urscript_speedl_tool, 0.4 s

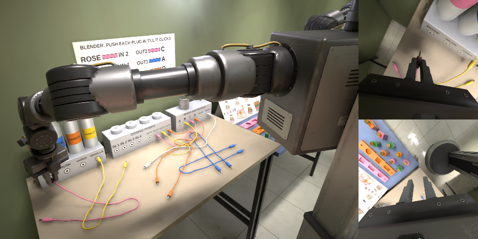R 527 342 885, 0 100 0, 22 0 -98, 26. L -444 493 543, -22 96 15, 55 -1 83, 11. Camera 590, -1 45 89, 100 2 0

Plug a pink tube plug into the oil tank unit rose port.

speedl(in_tool([0.000, 0.000, 0.000, 0.00, 0.00, 0.00]), a=5) # right
rq_move(194) # right
speedl(in_tool([0.080, 0.016, 0.130, -0.14, 0.00, 0.57]), a=5) # left
rq_move(255) # left
